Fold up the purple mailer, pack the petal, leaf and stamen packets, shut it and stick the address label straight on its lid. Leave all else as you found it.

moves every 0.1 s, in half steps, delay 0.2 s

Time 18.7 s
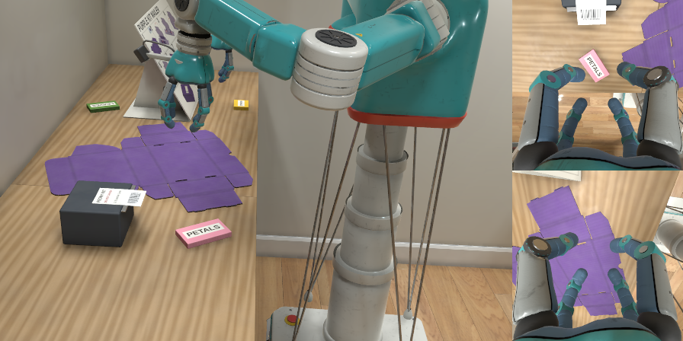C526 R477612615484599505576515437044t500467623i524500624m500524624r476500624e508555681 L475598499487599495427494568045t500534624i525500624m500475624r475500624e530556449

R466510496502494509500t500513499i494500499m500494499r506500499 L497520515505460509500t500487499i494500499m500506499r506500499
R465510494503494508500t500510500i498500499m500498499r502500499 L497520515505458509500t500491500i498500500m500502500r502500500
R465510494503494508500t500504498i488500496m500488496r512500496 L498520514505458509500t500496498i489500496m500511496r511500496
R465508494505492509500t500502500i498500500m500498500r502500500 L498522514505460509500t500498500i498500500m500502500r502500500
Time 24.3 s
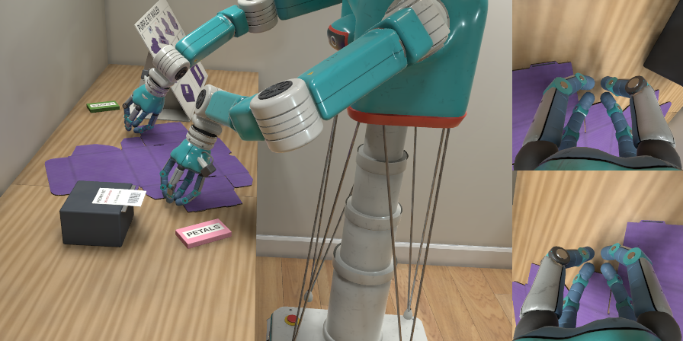C526 R427649610449585514579553468016t500485623i515500623m500515623r485500623e507578644 L467650518461591483469470410015t500514623i514500623m500486623r486500623e519581465

L502508499500498500500
R498506501m500505502 Li504500502m500497502
Rm500506503 L502506499i505500502m500496502
Rm500507503 Lm500495503
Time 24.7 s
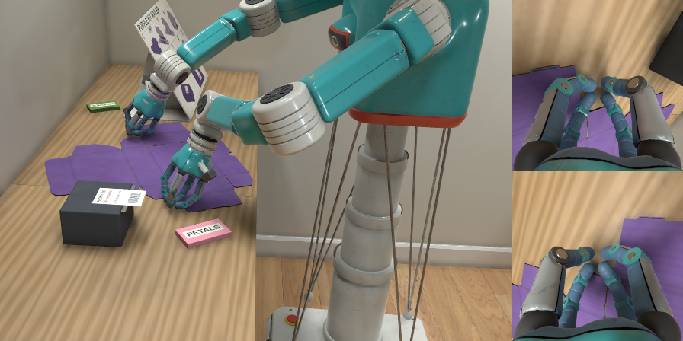C526 R428651609449585514579553468011t500485623i515500623m500510621r485500623e508578643 L467651519461590483470470410013t500514623i511500622m500488621r486500623e519582466

R501504504m500508503 Li506500503
R512504509500504500500m500509504 L504506502499504498500i507500503m500494503
R525504516500508500500m500510504 L505504506499506498500m500493504
R534502521500508500500m500511504 L507504509502508499500i508500504m500492504
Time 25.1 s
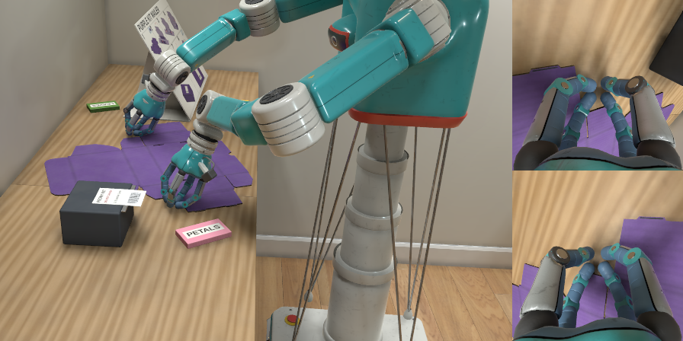C526 R428651610449585514578552467011t500485623i515500623m500510621r485500623e507578644 L467651519461590484469470410012t500514623i511500621m500489621r486500623e519582466

R537502522500508500500m500511504 L510502513502510499500i509500504m500491504
R537502522500508500500m500512504 L510502513499510498500i510500504m500490504
R536502520502510499500 L510502513499508498500i510500504m500490504
R534500521502510499500m500512503 L510502513502508499500m500490504
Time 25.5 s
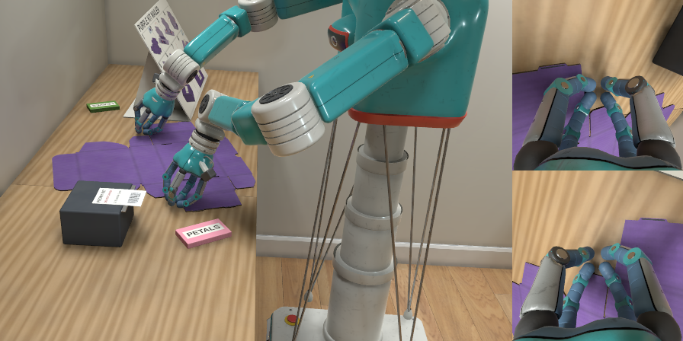C526 R435650614450585517576552462013t500485623i515500623m500512623r485500623e507577654 L468651521460590486463470412013t500514623i512500622m500488622r486500623e519582466

R536500520502508499500 L510502513502510499500i509500504m500490504
R537500522500508500500 L510502513502510499500i509500504
R537500522501508502500 L510502513502508499500m500490503
R534500521503510500500e501492524 L510502513500508497500
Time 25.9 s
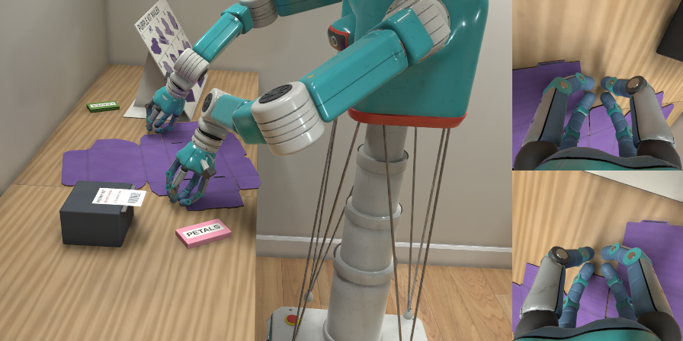C526 R442650618451585520574552457017t500485623i515500623m500516624r485500623e507576661 L469650523459590489457470415015t500514623i515500623m500486623r486500623e519581466

R536500520502510499500m500507502 L510502513499510498500
R536500520500508500500 L510502513500510500500
R537498522500508500500m500506502 L510502513502508499500
R536498520502508499500 L510500513502508499500i506500502m500494502
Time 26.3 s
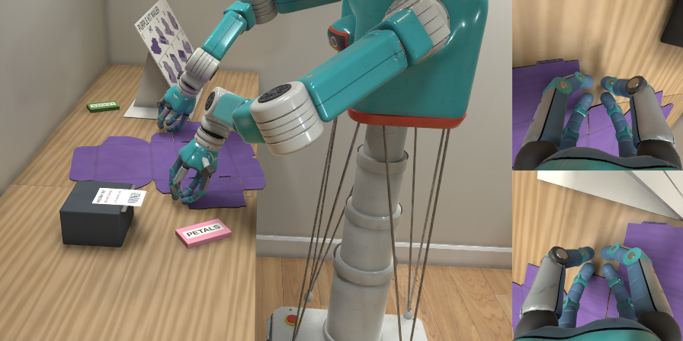C526 R449650621452585523571553452018t500485623i515500623m500517624r485500623e507575666 L470650525458590491452470418018t500514623i516500624m500483624r486500623e519581466

R532498518502508499500m500504502 L509500511500508500500i505500501m500495502
R520498512m500503501 Lm500497501
Rm500502501 Li503500500
Lm500498501
